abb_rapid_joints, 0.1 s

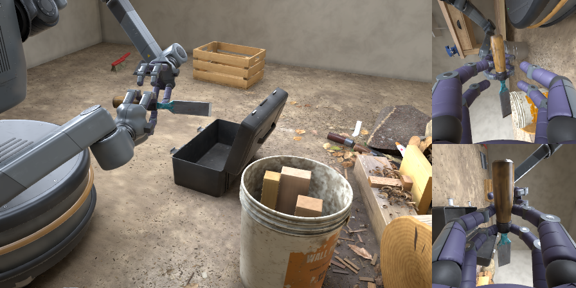R joints 39 35 -67 121 120 -29 -67, 399 249 397, -18 98 0, 0 0 100, 25, tips 22 -22 175, 22 22 175, -22 19 175, -22 -20 175. L joints 25 115 -76 115 4 78 32, 368 338 400, 11 -98 -18, 9 19 -98, 60, tips 22 40 176, 22 -39 176, -22 -39 176, -22 39 176. Torso joints 20. Camera 871 -640 814, -24 85 -47, 95 30 4
T_ROB_R: MoveAbsJ [39.5,34.8,-66.9,120.6,119.8,-28.9,-66.6], vmax, fine, tool0;
T_ROB_R: g_MoveTo 24.9;
T_ROB_R: Set_thumb [22.3,-22.4,175.2];
T_ROB_R: Set_index [22.1,21.7,175.2];
T_ROB_R: Set_middle [-22.1,19.2,175.2];
T_ROB_R: Set_ring [-22.1,-20.3,174.9];
T_ROB_L: MoveAbsJ [24.8,115.3,-76.2,114.6,4.5,77.7,31.8], vmax, fine, tool0;
T_ROB_L: g_MoveTo 59.9;
T_ROB_L: Set_thumb [22.1,39.9,176.0];
T_ROB_L: Set_index [22.1,-39.3,175.8];
T_ROB_L: Set_middle [-22.1,-39.3,175.8];
T_ROB_L: Set_ring [-22.1,39.2,175.8];
Set_torso [19.5];

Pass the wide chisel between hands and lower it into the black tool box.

T_ROB_R: MoveAbsJ [39.3,34.7,-66.6,120.4,120.1,-29.2,-66.9], vmax, fine, tool0;
T_ROB_R: g_MoveTo 10.0;
T_ROB_R: Set_thumb [22.1,9.7,160.1];
T_ROB_R: Set_index [22.1,-24.2,148.3];
T_ROB_R: Set_middle [-22.1,-24.4,148.8];
T_ROB_R: Set_ring [-22.1,23.7,149.3];
T_ROB_L: MoveAbsJ [24.7,114.0,-80.5,117.2,10.3,77.5,30.0], vmax, fine, tool0;
T_ROB_L: g_MoveTo 59.8;
T_ROB_L: Set_thumb [22.1,40.1,175.2];
T_ROB_L: Set_index [22.1,-39.6,175.8];
T_ROB_L: Set_middle [-22.1,-39.6,175.8];
T_ROB_L: Set_ring [-22.1,39.6,175.8];
